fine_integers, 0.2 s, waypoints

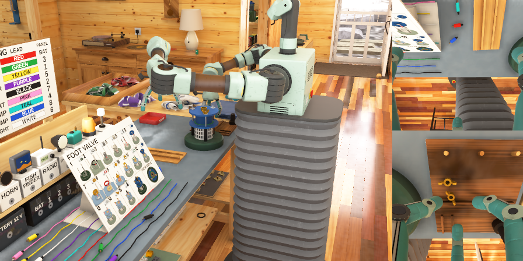R 483 -396 870, 0 0 -100, -51 -86 0, 49, tips 0 -33 146, 28 17 147, -28 16 147. L 513 135 1083, 0 0 -100, 48 -88 0, 142, tips 0 88 144, 76 -44 143, -76 -44 143. Base. Camera -229 1597 1601, 35 -86 -36, -93 -37 -1
48286,-39572,87032,-30281,8365,48,4949,0,-3304,14639,2827,1651,14684,-2819,1608,14698,51258,13512,108329,-30376,-7836,32,14210,0,8812,14359,7606,-4397,14341,-7611,-4408,14326,0,0,0

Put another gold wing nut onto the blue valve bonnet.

48252,-39533,83669,-30254,8510,-23,5067,0,-3306,14638,2855,1645,14676,-2844,1602,14690,51237,13534,108339,-30374,-7838,77,14210,0,8892,14325,7580,-4271,14403,-7598,-4412,14335,0,-23,7
